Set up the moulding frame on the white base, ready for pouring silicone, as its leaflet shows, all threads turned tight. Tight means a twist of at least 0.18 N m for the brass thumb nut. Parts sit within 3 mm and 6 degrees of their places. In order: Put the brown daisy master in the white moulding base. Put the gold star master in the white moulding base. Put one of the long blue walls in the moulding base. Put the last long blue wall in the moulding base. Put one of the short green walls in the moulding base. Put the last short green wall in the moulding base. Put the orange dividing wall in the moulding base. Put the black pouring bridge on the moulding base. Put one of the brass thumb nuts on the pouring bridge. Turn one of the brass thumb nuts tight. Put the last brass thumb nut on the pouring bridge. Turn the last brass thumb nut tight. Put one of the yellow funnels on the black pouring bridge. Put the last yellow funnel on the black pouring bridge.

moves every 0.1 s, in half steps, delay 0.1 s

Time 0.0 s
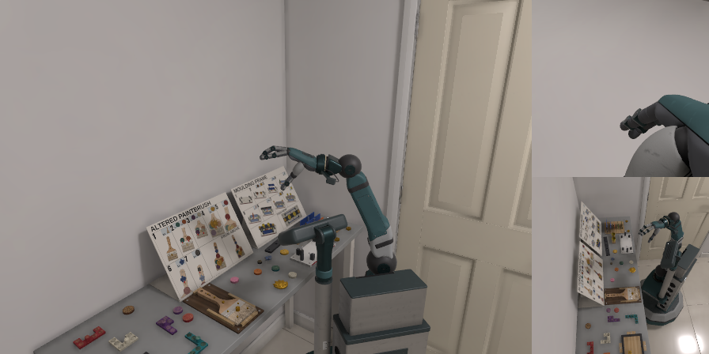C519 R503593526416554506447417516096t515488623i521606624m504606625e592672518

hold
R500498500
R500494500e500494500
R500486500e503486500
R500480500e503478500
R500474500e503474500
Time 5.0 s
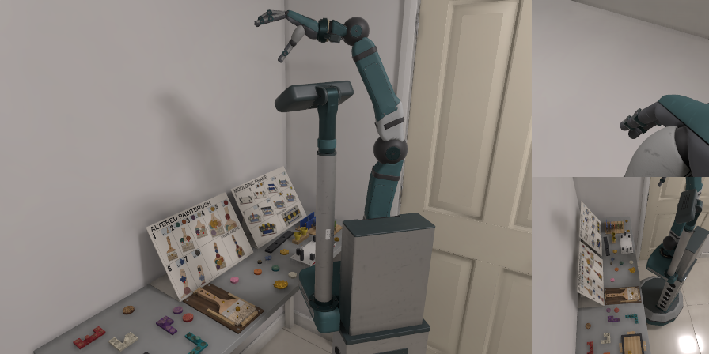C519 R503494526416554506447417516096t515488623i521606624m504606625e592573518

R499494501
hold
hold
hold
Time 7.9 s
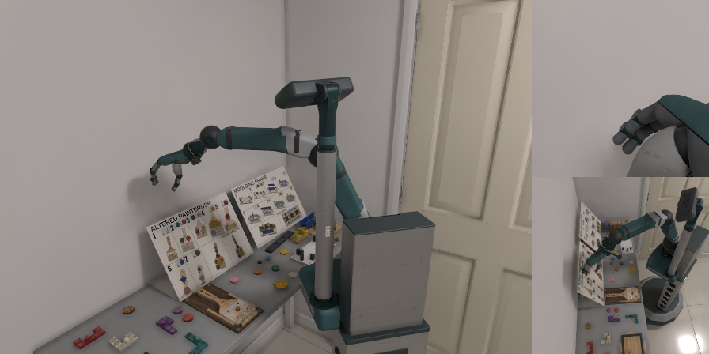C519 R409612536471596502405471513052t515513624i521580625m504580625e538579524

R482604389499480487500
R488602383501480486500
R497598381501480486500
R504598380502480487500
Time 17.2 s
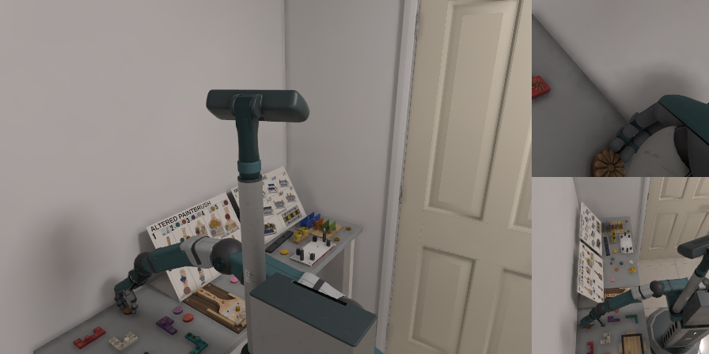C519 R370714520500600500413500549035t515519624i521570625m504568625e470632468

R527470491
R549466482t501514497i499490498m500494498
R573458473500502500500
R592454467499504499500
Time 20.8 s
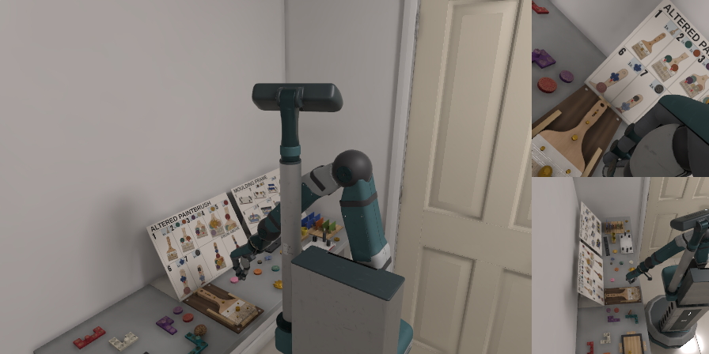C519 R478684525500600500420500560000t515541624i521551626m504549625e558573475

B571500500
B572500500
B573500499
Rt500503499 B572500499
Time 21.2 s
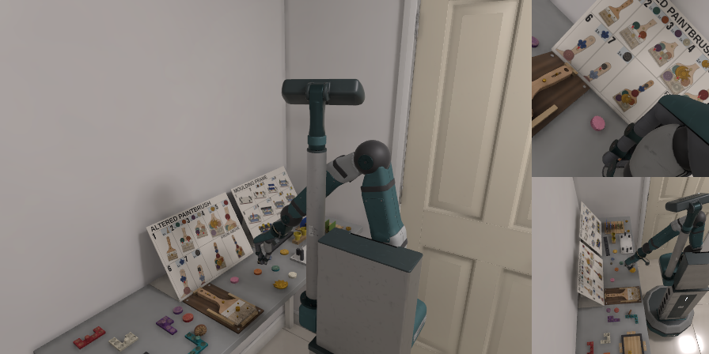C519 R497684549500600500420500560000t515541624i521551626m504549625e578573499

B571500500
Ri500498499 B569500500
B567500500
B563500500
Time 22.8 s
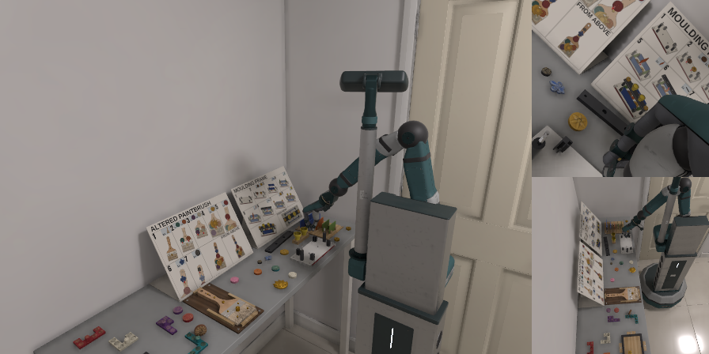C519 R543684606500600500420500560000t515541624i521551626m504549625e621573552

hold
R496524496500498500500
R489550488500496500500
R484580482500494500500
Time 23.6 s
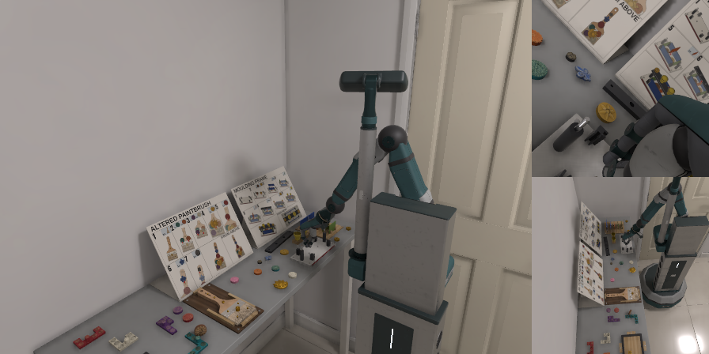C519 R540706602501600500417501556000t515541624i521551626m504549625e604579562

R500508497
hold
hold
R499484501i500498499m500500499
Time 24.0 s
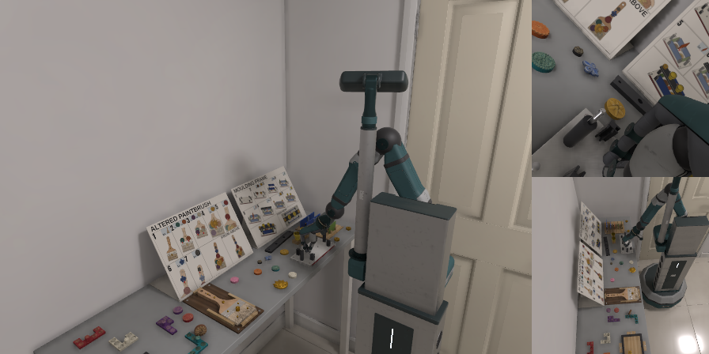C519 R539708601500600500417500556000t515541624i521551626m504549625e603580563

R496466501t500495500i500505501m500508501
R487446504t500482501i501518502m499521503
R474432507500498500500t500474501i502527500m500529501
R468422510t500478500i500522499m501521499
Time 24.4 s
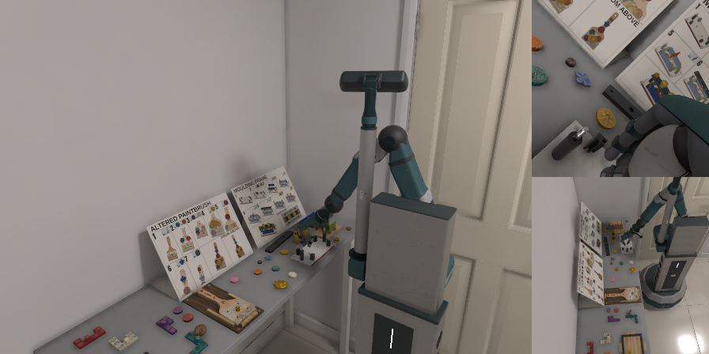C519 R536697602500600500417500555027t515526625i522567627m503569627e609576559

R468420510500498500500i499513498m501512498
R476436509
R483458505
R491480502
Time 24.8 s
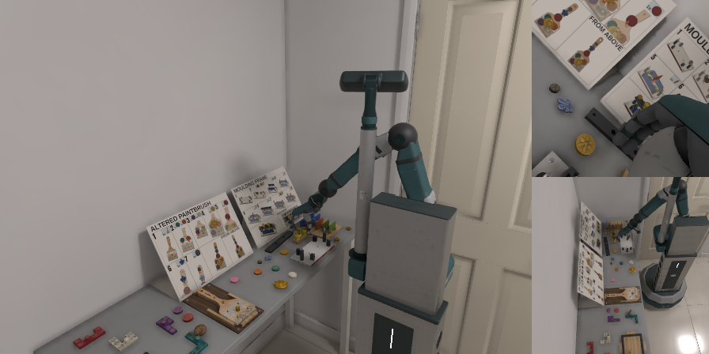C519 R531684604500600500416500555052t515514624i521580625m504580625e614574555

R497494500
hold
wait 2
B496500500
B490500500
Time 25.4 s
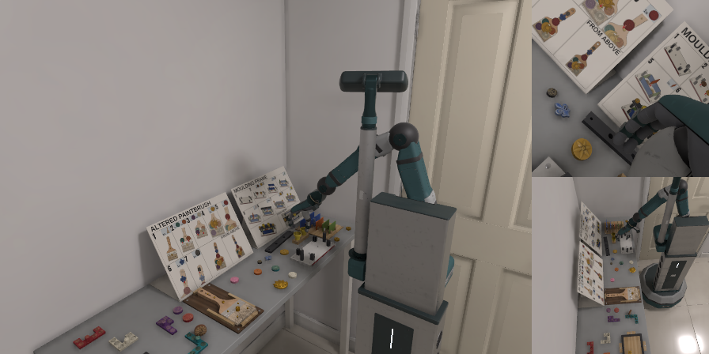C519 R531683604500600500416500554052t515513624i521580625m504581625e614574554

B482500500
B475500500
B468500500
B461500500
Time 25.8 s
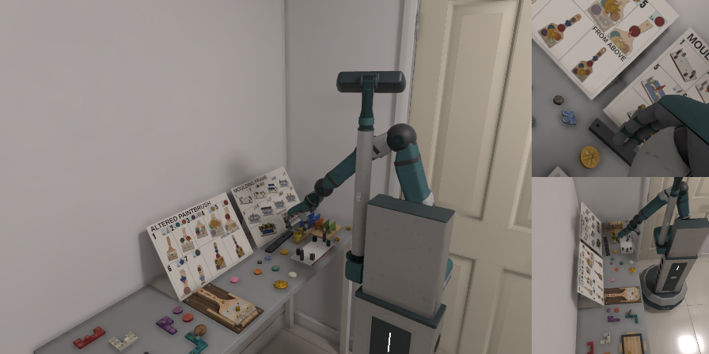C519 R525683597500600500416500555052t515513624i521580625m504581625e607574546

B455500500
B450500500
B444500500
B439500499
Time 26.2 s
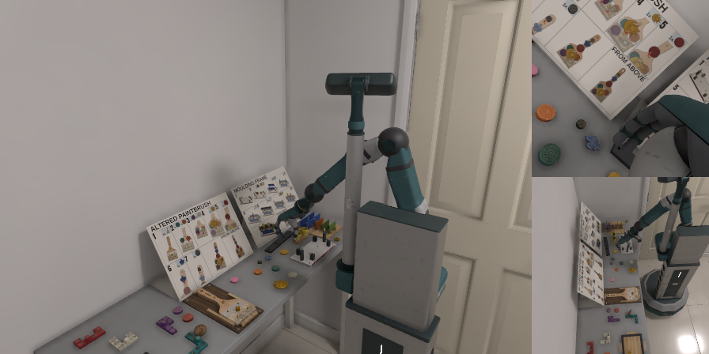C519 R514683584500600500416500555052t515513624i521580625m504581625e598574535

B436500499
B433500500
B431500500
B428500499
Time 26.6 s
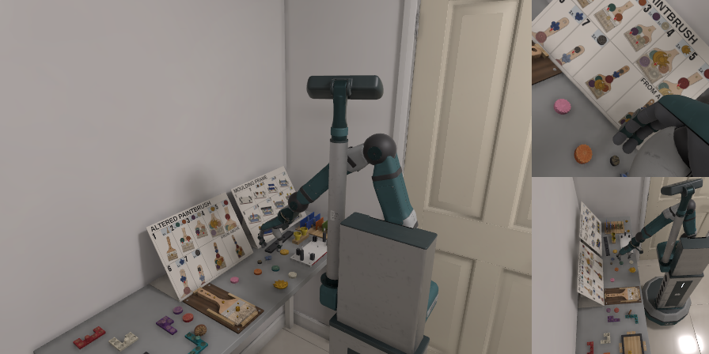C519 R495683560500600500416500555052t515513624i521580625m504581625e576574507

B428500499
B427500500
B429500500
B430500500
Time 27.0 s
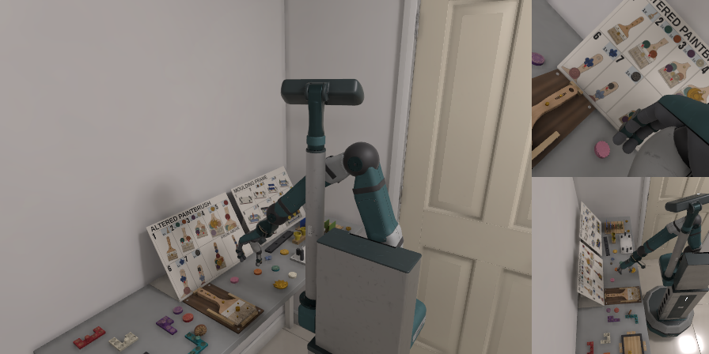C519 R475683536500600500416500555052t515513624i521580625m504581625e556574483

B432500499
B434500499
B438500500
B443500500
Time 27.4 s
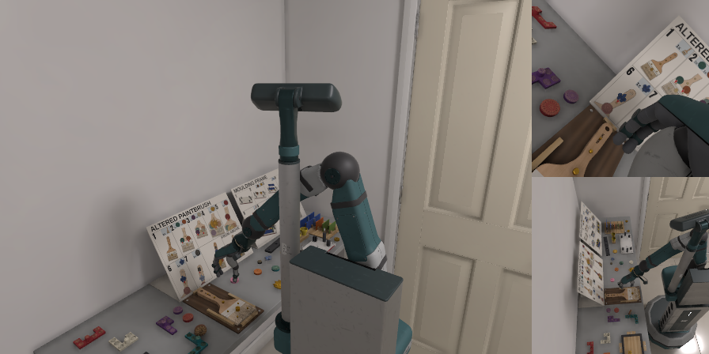C519 R456683514500600500416500555052t515513624i521580625m504581625e538574461

B449500500
B454500500
B460500500
B466500499
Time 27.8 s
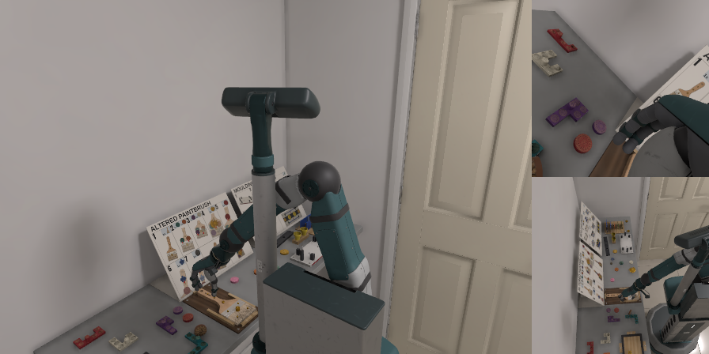C519 R442683497500600500416500555052t515513624i521580625m504581625e525574446

B474500499
B481500500
B488500500
hold
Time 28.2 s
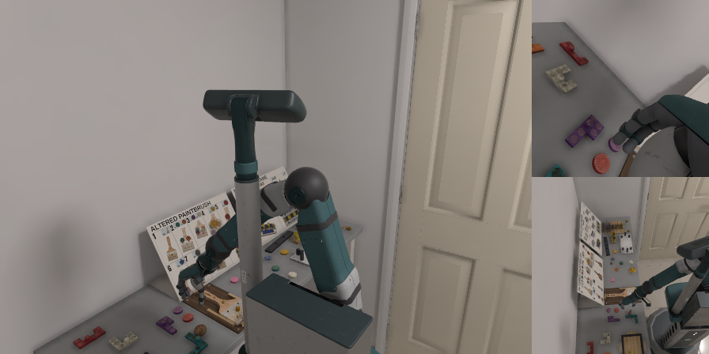C519 R436683489500600500417500555052t515513624i521580625m504581625e520574440

hold
hold
R500518497
R499542496
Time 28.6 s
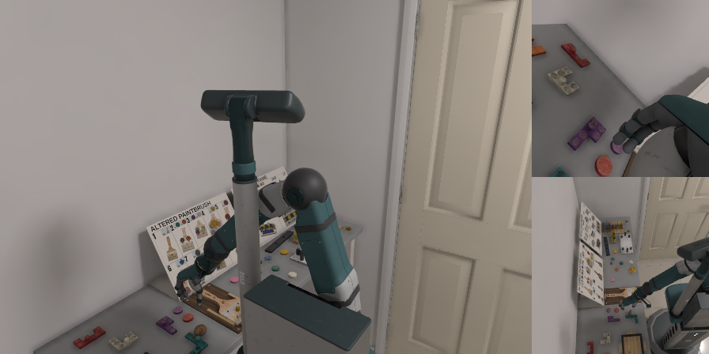C519 R436683489500600500417500555052t515513624i521580625m504581625e518574439

R500564497500498500500
R500576497
R499566496
R500546497
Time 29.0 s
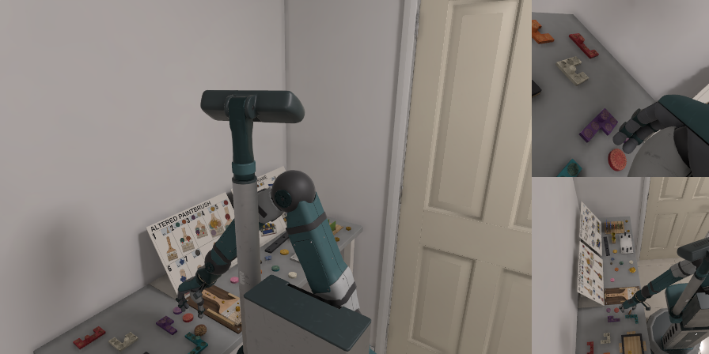C519 R435697488500600500416500554052t515513624i521580625m504581625e509578445

R501524499
hold
hold
hold
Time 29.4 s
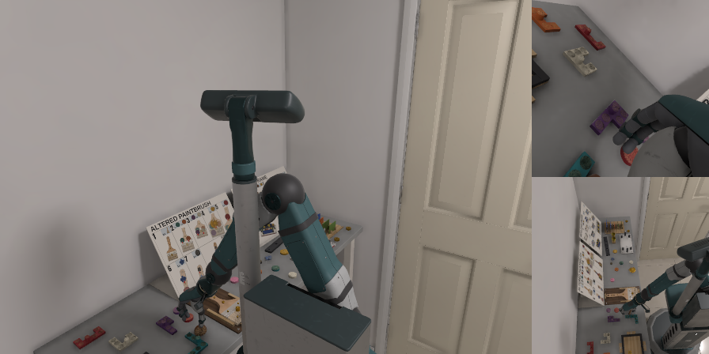C519 R435702488500600500416500554052t515513624i521580625m504581625e507580446

hold
R500516500
R497530500
R494530505
R494520511
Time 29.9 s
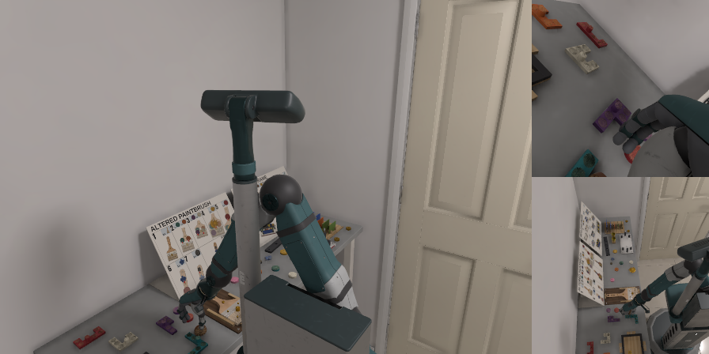C519 R435706488500600500416500554052t515513624i521580625m504581625e504582448

R497510514
R495502515500502500500
R495502518
R498502518500502500500
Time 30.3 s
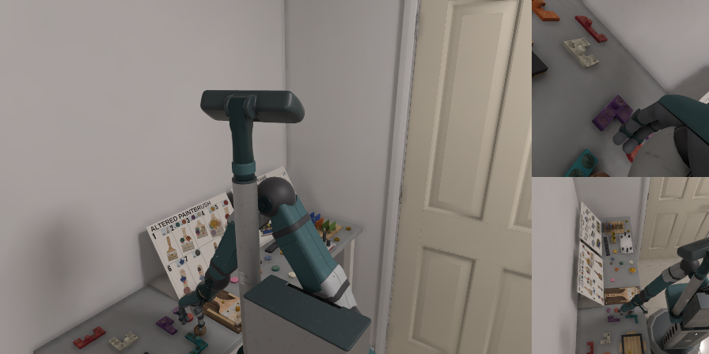C519 R434708491500600500417500555052t515513624i521580625m504581625e502583450

R508496515501504501500
R518492508501504501500
R525490504500504500500
R525492504500504500500
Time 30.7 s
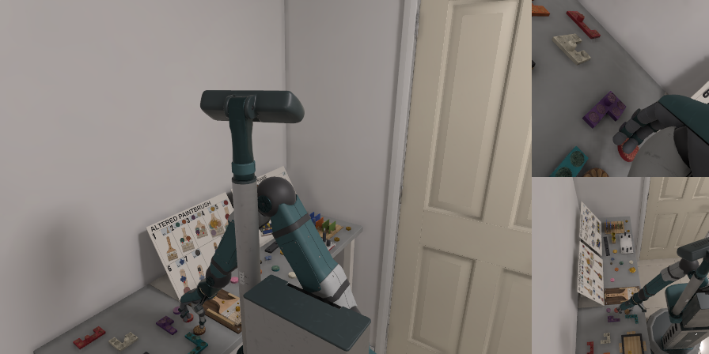C519 R436707493500600500418500557052t515513624i521580625m504581625e504582450

R517496504
hold
hold
hold
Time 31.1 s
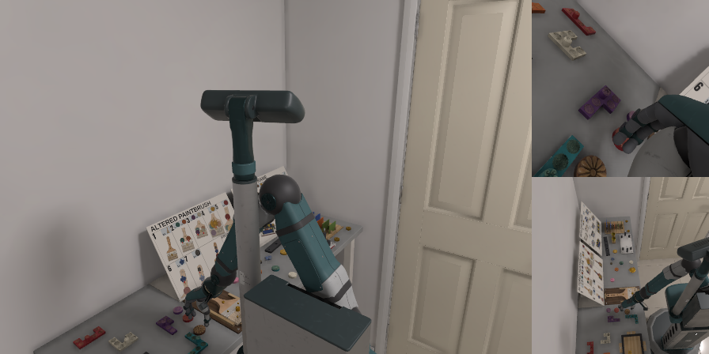C519 R439706494500600501419500558052t515513624i521580625m504581625e505582450

R500502494
R500504492
R500512494
R500520497
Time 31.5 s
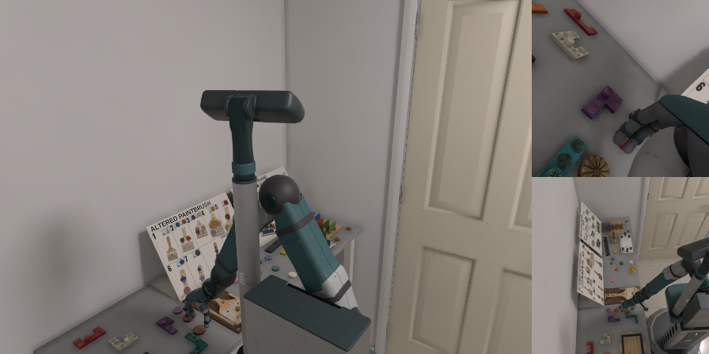C519 R439707493500600500419500558052t515513624i521580625m504581625e505582450

R500524500
R500526500
R500522500
R500516500t501507500i500495500m500495500
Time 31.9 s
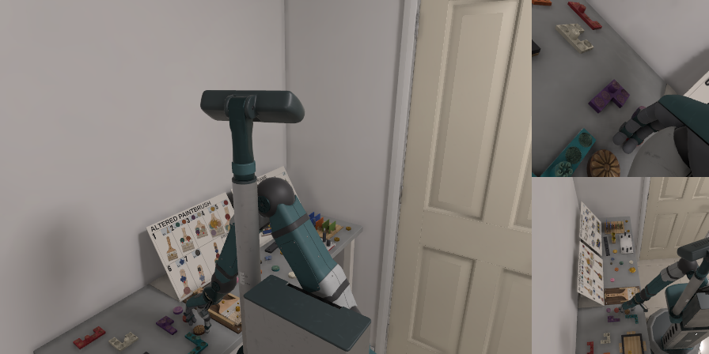C519 R439712493500600500419500558052t515513624i521580625m504581625e502584452

R500510500
R501506499i500495500m500495500
Rt500504500i500496500m500495500
Rt500504500i500496500m500495500
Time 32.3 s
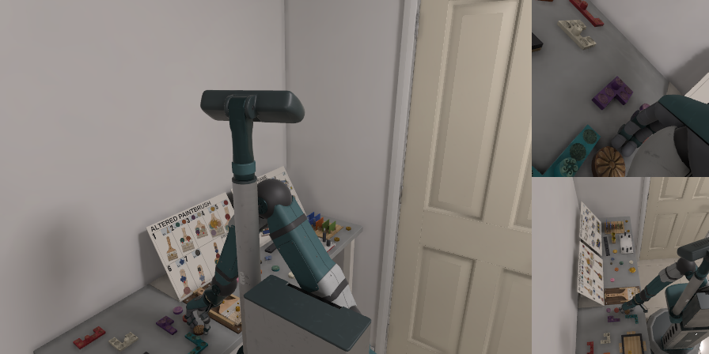C519 R439714493500600500419500558040t515520624i521574625m504574625e500585453

Rt500504500i500496500m500495500
Rt500505500i500496500m500495500
Rt500501500i500501500m500495500
Rm500498500
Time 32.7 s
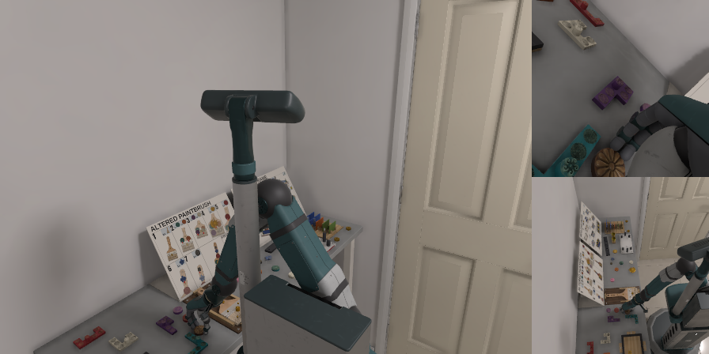C519 R439714493500600500419500558035t515520625i521571625m504569625e500585453

R500500500t500507499i500497500
R503486500t501512498i500493499m500498499
R507464499t501513498i500492499m500497499
R523436495500502500500t500509498i500494499
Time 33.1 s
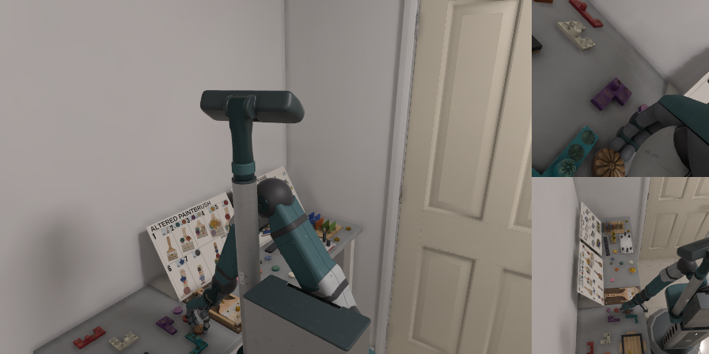C519 R439710493500600500419500558033t515522625i522571625m504569626e503583451

R536416492500504500500t500510498i499493499m500495499
R543404491500504500500t500511498
R543404491499504499500t501512497i499492498m500495498
R534422493499504499500t501514497i500491498m500495498
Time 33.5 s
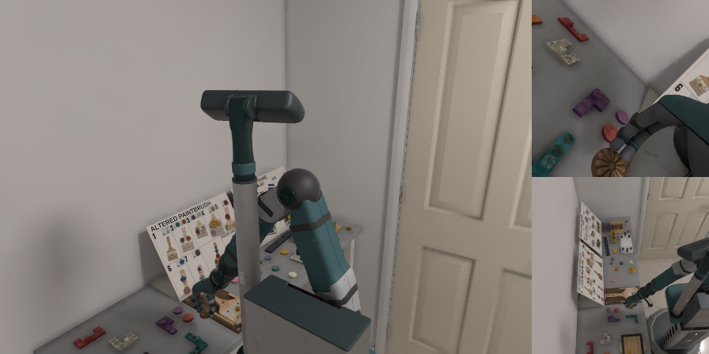C519 R446694491499600501420499560033t515522624i521570626m504569626e516576443

R524448497
R513474499
hold
hold
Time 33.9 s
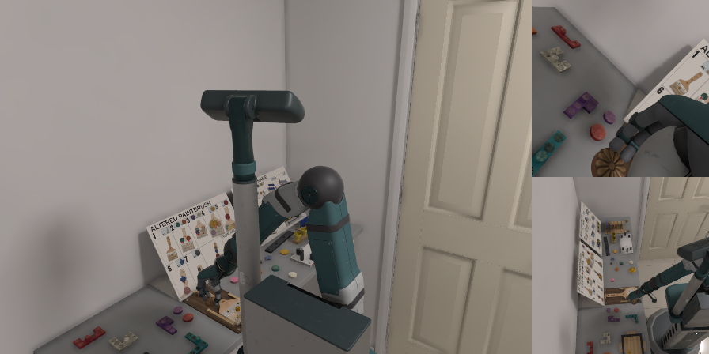C519 R451684490500600500421500562032t515522624i522570625m504569625e527572435

R499500501500500500500
hold
hold
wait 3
B501500500
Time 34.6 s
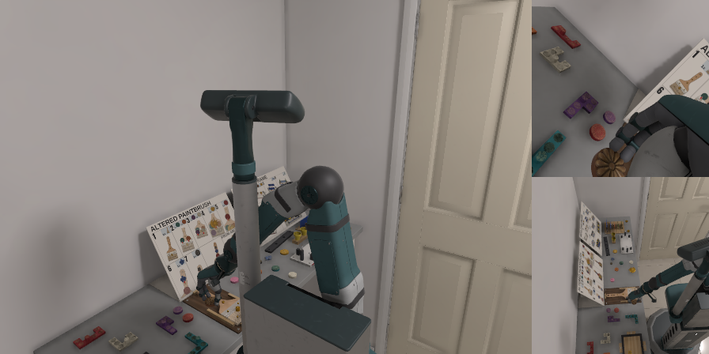C519 R451684490500600500421500562032t515522624i522570625m504569625e527572435

B506500500
R500498500 B514500500
B522500501
B529500501
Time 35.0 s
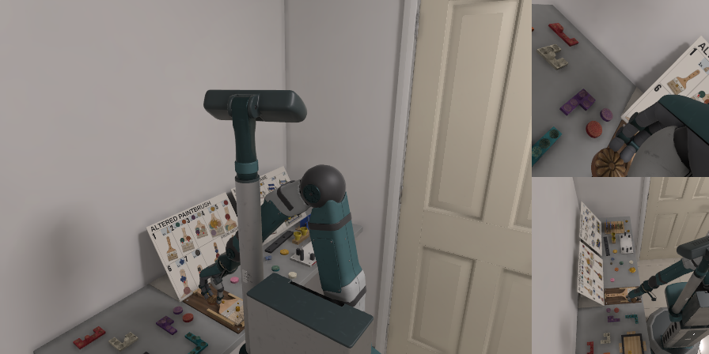C519 R454684494500600500421500562032t515522624i522570625m504569625e531572439

B536500501
B543500501
B549500501
B554500501
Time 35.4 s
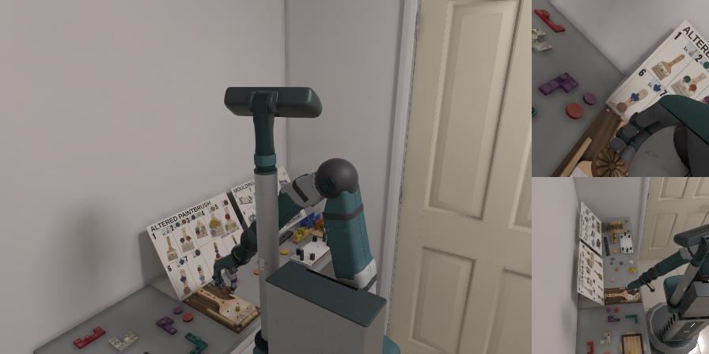C519 R465684508500600500421500561032t515522624i522570625m504569625e542572453

B558500501
B563500501
B567500501
B569500502
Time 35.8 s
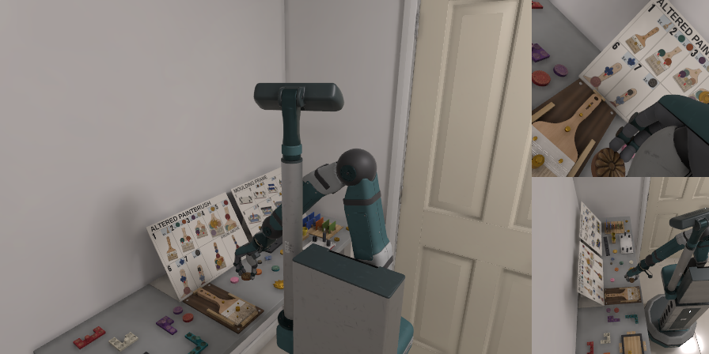C519 R482684529500600500421500561032t515522624i522570625m504569625e559572474

B571500502
B571500502
B572500501
B572500501
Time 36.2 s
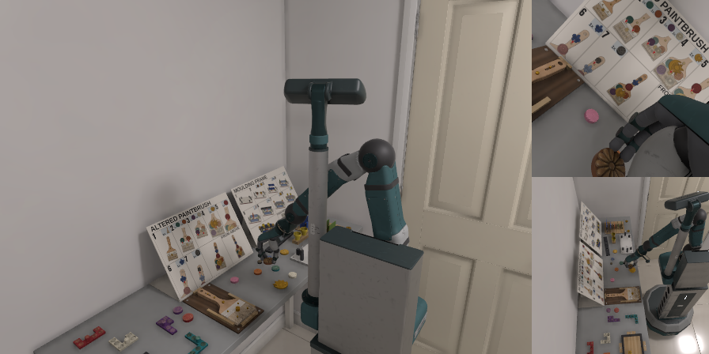C519 R501684552500600500421500561032t515522624i522570625m504569625e578572498

B570500502
B568500502
B565500502
B561500501
